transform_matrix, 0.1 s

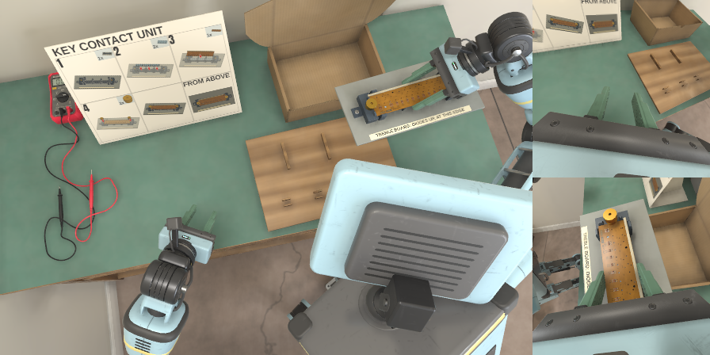R 422 -379 255, 26 60 -76, 93 -38 2, 53. L 533 161 154, 41 -65 -64, -85 -53 -1, 40. Base. Camera 338 140 1049, 18 -16 -97, -64 -77 1
right matrix: 0.276 0.925 0.260 0.422 0.707 -0.379 0.597 -0.379 0.651 0.019 -0.759 0.255; gripper: 0.053
left matrix: 0.340 -0.845 0.412 0.533 -0.546 -0.534 -0.645 0.161 0.766 -0.006 -0.643 0.154; gripper: 0.040
base: 0.000 0.000 0.000

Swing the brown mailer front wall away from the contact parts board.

right matrix: 0.272 0.925 0.265 0.420 0.702 -0.379 0.603 -0.380 0.658 0.022 -0.752 0.262; gripper: 0.043
left matrix: 0.339 -0.845 0.413 0.532 -0.546 -0.534 -0.646 0.161 0.766 -0.006 -0.642 0.154
base: -0.001 -0.003 -0.003
